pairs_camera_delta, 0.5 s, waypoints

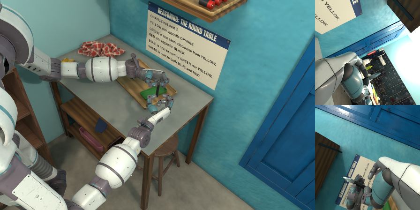R 7 -53 1287, -11 -85 51, 99 -3 17, 15, tips 24 34 133, 26 83 135, 8 54 93. L 8 -94 1268, 15 61 -78, -99 5 -16, 0, tips 24 -43 134, 27 -68 136, 8 -56 80. Base. Camera 1110, 8 -69 -72

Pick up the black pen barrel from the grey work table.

R: position x=-4 y=-28 z=+14 rotation rx=+1.5 ry=-0.2 rz=+0.6 grip=+1 thumb thumb_x=+0 thumb_y=+0 thumb_z=+0 index index_x=+0 index_y=+0 index_z=+0 middle middle_x=+0 middle_y=+0 middle_z=+0 | L: position x=+0 y=+0 z=+0 thumb thumb_x=+3 thumb_y=-16 thumb_z=-9 index index_x=+4 index_y=+15 index_z=-10 middle middle_x=+0 middle_y=+0 middle_z=+0 | base forward=+0 left=+0 turn_left=+0.0
